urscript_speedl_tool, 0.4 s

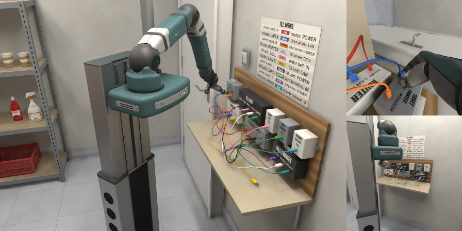R 278 581 1590, 78 60 15, -32 19 93, 3, tips 17 34 124, 16 59 125, 7 45 62. Base. Camera 1664, -1 41 91, 100 3 0

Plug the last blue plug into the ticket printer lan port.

speedl(in_tool([-0.005, 0.000, 0.008, 0.00, 0.01, -0.01]), a=5)
rq_move(255)
set_thumb([0.003, 0.019, -0.009])
set_index([0.004, -0.020, -0.010])
set_middle([0.000, 0.000, 0.000])
set_base([0.000, 0.000, 0.000])
